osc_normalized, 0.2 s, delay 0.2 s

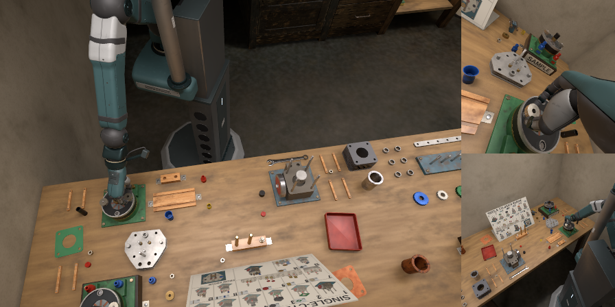R -14 603 102, -1 1 -100, -9 100 2, 13, tips 15 27 124, 15 64 125, 6 45 63. Base. Camera -467 824 1014, 15 -47 -87, -96 -30 -1

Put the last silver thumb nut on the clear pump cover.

[0.003, -0.003, -0.020, 0.000, 0.000, 0.000, 1.00, 0.000, 0.000, 0.000, 0.000, 0.000, 0.000, 0.000, 0.000, 0.000, 0.000, 0.000, 0.000]
